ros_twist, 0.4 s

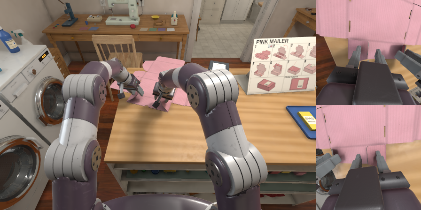R 596 -18 916, 43 10 -90, -21 -95 -21, 44. L 639 110 916, 28 -34 -90, -38 -90 22, 44. Base. Head 0 47. Camera 23 0 1482, 68 0 -73, 0 -100 0

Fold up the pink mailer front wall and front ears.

right_twist: {linear: {x: 0.005, y: 0.028, z: -0.041}, angular: {x: 0.20, y: -0.10, z: 0.11}}
right_gripper: {position: 0.044}
left_twist: {linear: {x: -0.011, y: -0.027, z: -0.041}, angular: {x: -0.23, y: 0.02, z: -0.09}}
left_gripper: {position: 0.044}
cmd_vel: {linear: {x: 0.000, y: 0.000}, angular: {z: 0.000}}
head: {pan: 0.00, tilt: 0.00}
